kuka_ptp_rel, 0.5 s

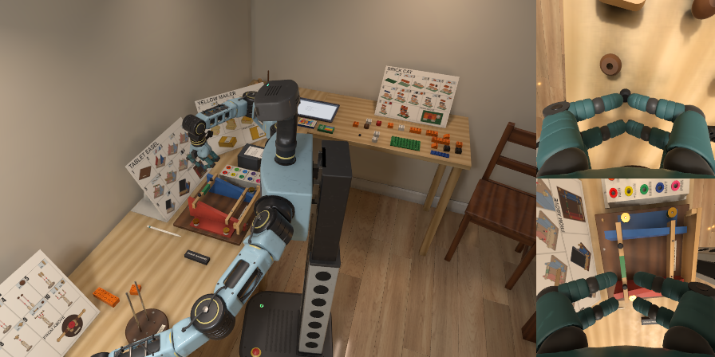R joints 88 65 -83 121 90 -105 -104, 392 -270 232, -6 -16 -98, -94 35 0, 17, tips 19 -17 109, 19 16 109, -19 16 109, -19 -16 109. L joints 51 62 -63 47 83 -72 160, 463 583 17, 0 0 -100, 100 -4 0, 4, tips 19 10 109, 19 -11 109, -19 -7 107, -19 7 107. Torso joints 713. Base. Camera 26 972 1212, 6 -77 -64, -100 -9 1

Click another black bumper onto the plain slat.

R: PTP_REL {A1 -0.03, A2 2.15, A3 0.15, A4 0.10, A5 -0.27, A6 0.06, A7 -2.10}
L: PTP_REL {A1 0.70, A2 2.46, A3 0.41, A4 3.87, A5 -0.11, A6 -1.90, A7 1.67}
L: GRIP(0.0)
